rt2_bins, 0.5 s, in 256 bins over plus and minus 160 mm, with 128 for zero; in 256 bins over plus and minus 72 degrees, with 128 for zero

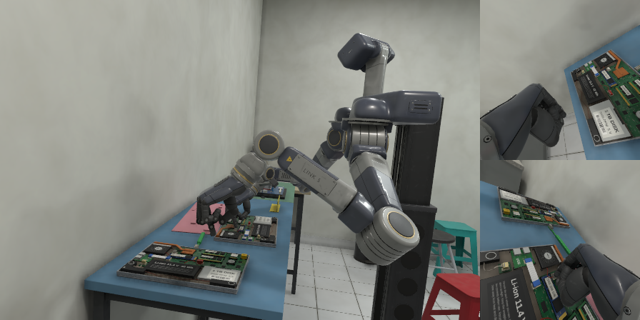R 455 -9 35, 3 20 -98, 71 69 16, 0, tips 21 44 80, 17 48 124, 6 43 74, -10 40 66, -22 38 59. L 432 426 153, 0 -1 -100, -98 -20 0, 0, tips 21 -44 80, 17 -48 124, 6 -43 74, -10 -41 66, -22 -39 60. Base. Camera 259 1136 404, 17 -98 -11, -98 -18 7

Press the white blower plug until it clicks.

0 129 128 135 128 128 128 255 128 128 128 129 120 125 128 128 128 128 128 128 128 128 128 128 128 128 128 128 128 255 128 128 128 128 128 128 128 128 128 128 128 128 128 128 128 128 128 128
